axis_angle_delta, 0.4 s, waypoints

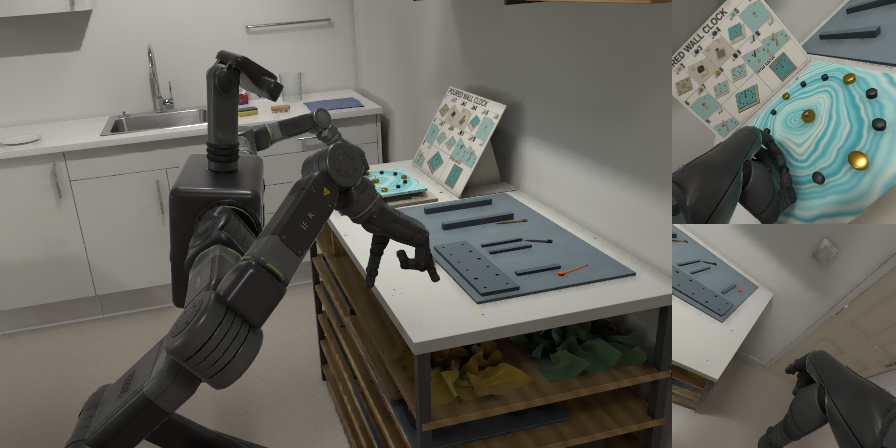R 339 -337 186, 0 0 -100, 100 0 0, 65, tips 15 -9 124, 15 99 126, 7 44 74, -10 40 66, -21 39 60. L 370 727 36, 0 -1 -100, -100 -1 0, 2, tips 18 -34 106, 19 -56 107, 6 -45 62, -10 -43 56, -22 -42 51. Base. Camera 181 -1267 645, 5 93 -36, 99 -9 -7

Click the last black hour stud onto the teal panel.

right gripper: 6.5; thumb: 0.0 0.0 0.0; index: 0.0 0.4 -0.1; middle: 0.0 0.0 -0.1; ring: 0.0 0.0 -0.1; little: 0.0 0.0 0.0
left position: 0.0 0.0 0.2; gripper: 0.0; thumb: 0.1 -0.7 -0.3; index: 0.1 0.7 -0.4; middle: 0.0 0.0 0.0; ring: 0.0 0.0 0.0; little: 0.0 0.0 0.0
base: 0.0 0.0 0.0
